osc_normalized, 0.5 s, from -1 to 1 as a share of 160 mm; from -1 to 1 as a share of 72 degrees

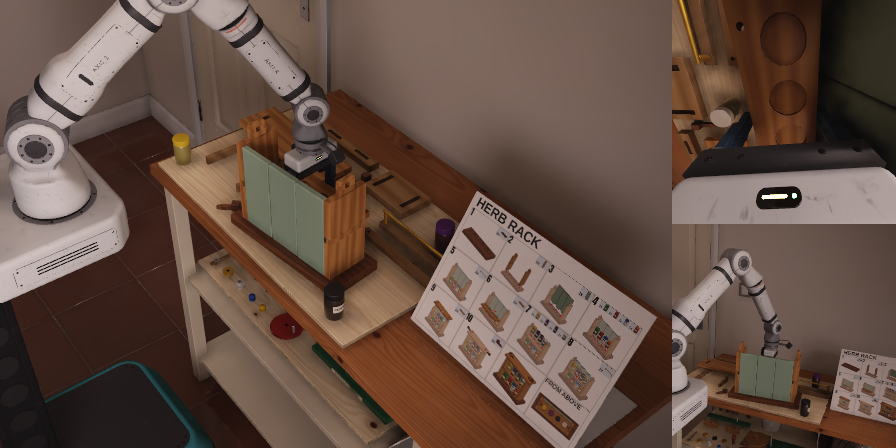R 531 -230 140, 0 0 -100, -99 -11 0, 92. Base. Camera -328 -1443 1310, 46 61 -65, 80 -61 0

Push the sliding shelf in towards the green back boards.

[0.014, -0.001, 0.092, -0.016, 0.137, 0.001, -0.68, 0.000, 0.000, 0.000]
